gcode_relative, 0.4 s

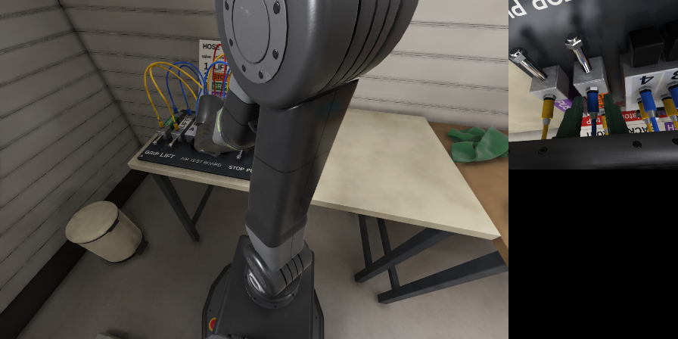R 427 183 80, 63 -12 -77, 18 98 0, 26. Base. Head 13 48. Camera -93 18 506, 65 15 -74, 23 -97 0

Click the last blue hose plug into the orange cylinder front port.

G91 G1 X-18.1 Y1.9 Z9.1 A-0.3 B1.0 C-0.5 S26.3
